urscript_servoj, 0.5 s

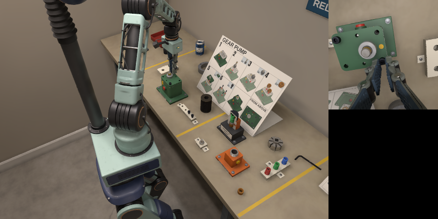R joints -52 31 -2 97 2 52 36, 356 392 980, -1 0 -100, -22 98 1, 11. Torso joints 383. Base. Camera -48 -648 1805, 22 67 -71, 93 -37 -6
servoj([-0.9023, 0.5399, -0.0406, 1.6939, 0.0385, 0.9116, 0.6253])
rq_move(234)
set_torso([0.383])
set_base([0.000, 0.000, 0.0000])

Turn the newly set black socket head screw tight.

servoj([-0.9511, 0.5364, -0.1087, 1.7034, 0.0777, 0.9038, 0.8955])
rq_move(255)
set_base([0.000, 0.000, -0.0001])
